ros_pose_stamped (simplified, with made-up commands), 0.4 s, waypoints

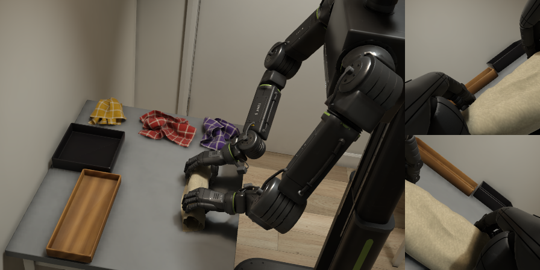R 397 -30 25, 26 12 -96, 97 1 26, 62, tips 13 2 105, 18 77 105, 3 77 105, -11 77 102, -23 78 91. L 398 94 35, 54 -12 -83, -84 0 -55, 42, tips 13 -3 105, 18 -57 105, 3 -58 105, -11 -57 103, -24 -54 92. Base. Camera 336 1093 1111, 5 -78 -63, -98 -15 11
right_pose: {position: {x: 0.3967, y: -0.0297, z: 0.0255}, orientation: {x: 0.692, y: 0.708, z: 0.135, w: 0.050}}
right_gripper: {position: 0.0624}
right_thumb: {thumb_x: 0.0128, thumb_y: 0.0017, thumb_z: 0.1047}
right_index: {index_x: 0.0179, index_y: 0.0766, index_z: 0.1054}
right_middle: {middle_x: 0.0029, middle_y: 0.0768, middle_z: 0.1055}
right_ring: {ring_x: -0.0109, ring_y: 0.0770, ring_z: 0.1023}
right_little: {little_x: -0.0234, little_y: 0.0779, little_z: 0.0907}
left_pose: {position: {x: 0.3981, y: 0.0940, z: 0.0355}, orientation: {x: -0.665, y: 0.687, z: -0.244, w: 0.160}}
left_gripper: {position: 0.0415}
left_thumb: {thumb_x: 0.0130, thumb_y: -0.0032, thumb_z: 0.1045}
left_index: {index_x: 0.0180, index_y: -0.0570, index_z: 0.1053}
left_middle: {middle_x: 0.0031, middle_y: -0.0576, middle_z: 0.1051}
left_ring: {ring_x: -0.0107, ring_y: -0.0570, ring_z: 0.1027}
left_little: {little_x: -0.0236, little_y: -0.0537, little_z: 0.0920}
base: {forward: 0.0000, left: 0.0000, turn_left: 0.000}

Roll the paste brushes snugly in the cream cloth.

right_pose: {position: {x: 0.3970, y: -0.0288, z: 0.0180}, orientation: {x: 0.702, y: 0.709, z: 0.066, w: -0.022}}
right_gripper: {position: 0.0578}
right_thumb: {thumb_x: 0.0129, thumb_y: 0.0020, thumb_z: 0.1047}
right_index: {index_x: 0.0169, index_y: 0.0753, index_z: 0.1054}
right_middle: {middle_x: 0.0039, middle_y: 0.0757, middle_z: 0.1055}
right_ring: {ring_x: -0.0109, ring_y: 0.0737, ring_z: 0.1023}
right_little: {little_x: -0.0231, little_y: 0.0747, little_z: 0.0921}
left_pose: {position: {x: 0.3980, y: 0.0941, z: 0.0357}, orientation: {x: -0.666, y: 0.687, z: -0.244, w: 0.159}}
left_gripper: {position: 0.0270}
left_thumb: {thumb_x: 0.0138, thumb_y: -0.0221, thumb_z: 0.1034}
left_index: {index_x: 0.0174, index_y: -0.0482, index_z: 0.1032}
left_middle: {middle_x: 0.0033, middle_y: -0.0534, middle_z: 0.1039}
left_ring: {ring_x: -0.0110, ring_y: -0.0528, ring_z: 0.1018}
left_little: {little_x: -0.0235, little_y: -0.0545, little_z: 0.0920}
base: {forward: 0.0000, left: 0.0001, turn_left: 0.000}
